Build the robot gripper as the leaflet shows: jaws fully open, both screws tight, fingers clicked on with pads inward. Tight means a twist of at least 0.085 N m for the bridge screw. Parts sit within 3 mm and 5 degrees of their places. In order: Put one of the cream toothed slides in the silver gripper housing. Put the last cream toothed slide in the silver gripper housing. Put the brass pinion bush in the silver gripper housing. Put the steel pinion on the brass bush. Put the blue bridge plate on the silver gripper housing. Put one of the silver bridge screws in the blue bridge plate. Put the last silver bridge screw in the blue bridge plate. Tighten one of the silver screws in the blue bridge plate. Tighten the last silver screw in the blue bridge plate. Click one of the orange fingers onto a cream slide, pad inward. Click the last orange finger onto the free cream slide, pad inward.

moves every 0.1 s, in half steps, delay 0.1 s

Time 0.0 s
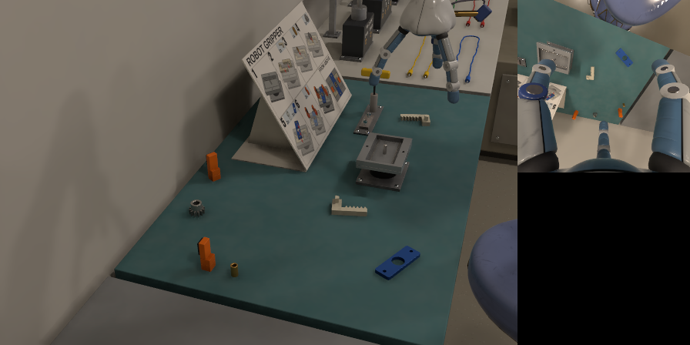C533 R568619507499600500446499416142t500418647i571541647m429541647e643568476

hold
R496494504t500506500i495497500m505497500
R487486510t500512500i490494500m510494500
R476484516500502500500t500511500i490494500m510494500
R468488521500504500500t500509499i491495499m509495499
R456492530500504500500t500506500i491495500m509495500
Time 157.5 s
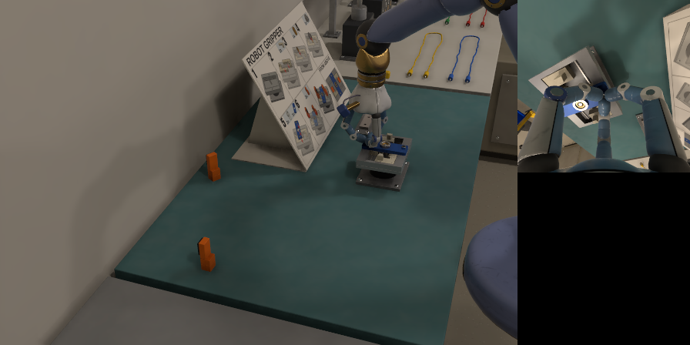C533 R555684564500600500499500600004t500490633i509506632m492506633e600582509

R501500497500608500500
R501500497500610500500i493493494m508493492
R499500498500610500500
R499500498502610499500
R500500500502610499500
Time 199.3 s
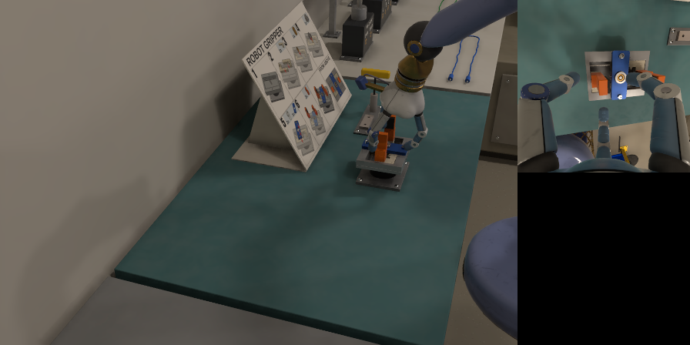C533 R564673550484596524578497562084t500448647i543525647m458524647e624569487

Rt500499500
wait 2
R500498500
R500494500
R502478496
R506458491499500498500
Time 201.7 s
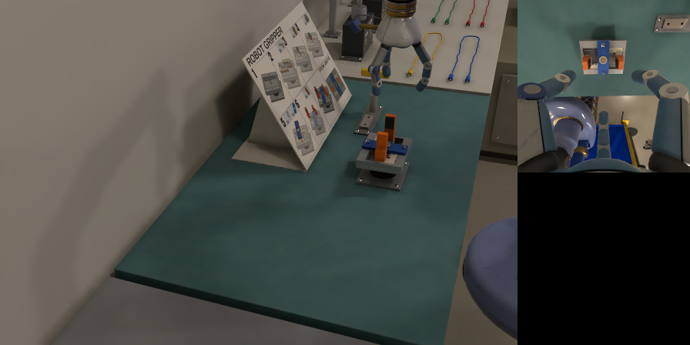C533 R567645560500600500578500563090t500447647i546527647m455526647e612573493

done
